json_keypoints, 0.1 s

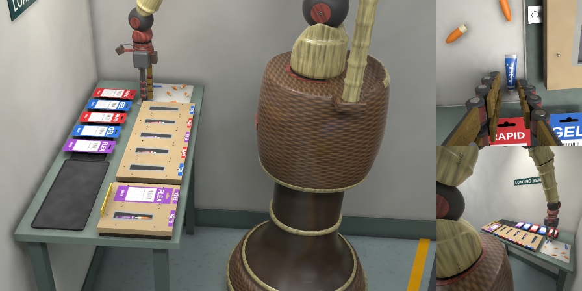R 582 -215 28, -1 1 -100, 8 100 1, 23. Camera 339 1397 871, -1 -84 -54, -100 -1 3
{"arm": {"points": [583.3, -215.6, 148.5, 580.8, -236.0, 28.3, 584.2, -193.3, 28.6]}}

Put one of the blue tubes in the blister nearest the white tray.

{"arm": {"points": [583.1, -217.2, 147.6, 580.7, -237.7, 27.5, 584.1, -195.1, 27.8]}}
